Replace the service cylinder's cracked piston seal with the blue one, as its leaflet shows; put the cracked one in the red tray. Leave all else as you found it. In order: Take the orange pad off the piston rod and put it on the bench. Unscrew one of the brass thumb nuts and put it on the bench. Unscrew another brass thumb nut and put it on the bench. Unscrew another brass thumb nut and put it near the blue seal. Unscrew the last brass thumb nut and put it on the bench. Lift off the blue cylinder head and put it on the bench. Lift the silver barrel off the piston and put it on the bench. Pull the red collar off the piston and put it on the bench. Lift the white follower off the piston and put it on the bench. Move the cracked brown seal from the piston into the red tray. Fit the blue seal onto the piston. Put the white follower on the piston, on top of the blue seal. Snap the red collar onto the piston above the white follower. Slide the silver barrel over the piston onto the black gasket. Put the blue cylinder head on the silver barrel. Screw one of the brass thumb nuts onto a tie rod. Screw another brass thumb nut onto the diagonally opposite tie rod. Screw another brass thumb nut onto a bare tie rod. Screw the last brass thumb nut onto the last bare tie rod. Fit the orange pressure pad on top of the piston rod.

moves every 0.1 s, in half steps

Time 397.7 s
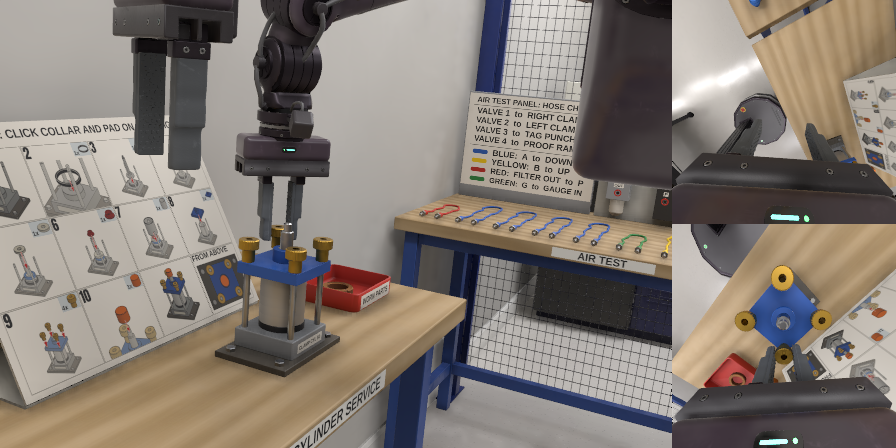C512 R483552476500600500403500474023e546457506 L467515378500600500447500585062e488437308

R502500502500608500500e496498496
R502500502500608500500e496504498
R502500502500608500500e496506498
R502500502500608500500e496498496
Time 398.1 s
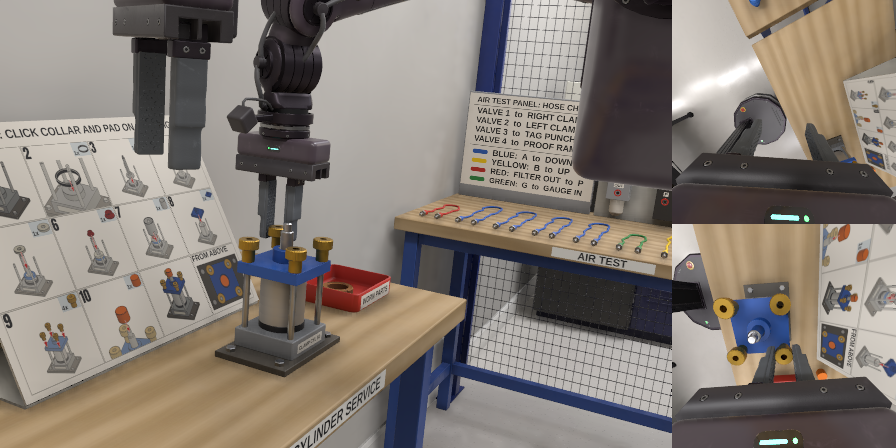C512 R483552476500600500416500554023e546457506 L467515378500600500447500585062e488437308

R502500502500610500500e496504498
R502500502500610500500e496502498
R502500502500606500500e494502495
R502500502500594500500e498500498
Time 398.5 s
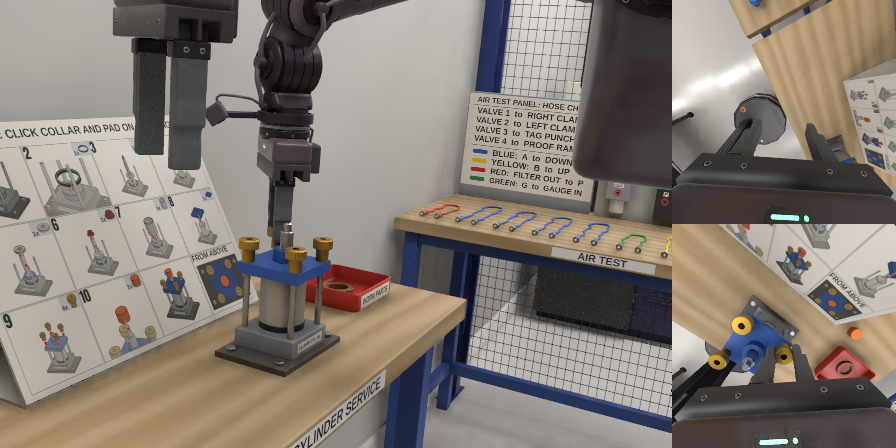C512 R483552476500600500474500596023e546457506 L467515378500600500447500585062e488437308

R502500502500578500500e496496496
R502500502500546500500
hold
R502500502500502500500
